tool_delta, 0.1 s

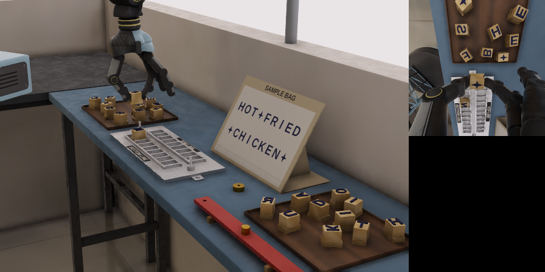R -191 428 1610, 4 100 2, 91 -5 42, 24, tips 0 -25 176, 30 96 176, 0 23 178, -30 95 176. Camera 535, 0 33 95, 100 0 0

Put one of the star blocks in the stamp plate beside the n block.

R438478500501500497485t500513496i500500500m500480493r500499500
